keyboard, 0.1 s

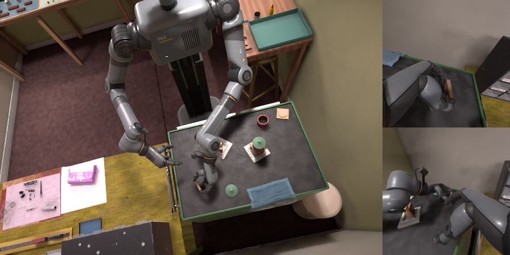R -256 1052 306, 64 71 30, 43 -1 -90, 55, tips 17 -2 124, 28 94 125, 6 44 75, -13 40 67. L -148 1120 174, -63 70 -34, -58 -13 80, 31, tips 17 -12 124, 26 -76 125, 6 -44 75, -13 -40 66. Base. Camera 1167, -15 91 38, 99 17 0

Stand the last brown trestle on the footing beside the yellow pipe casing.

R> x1 L> x6 index 0 1 0
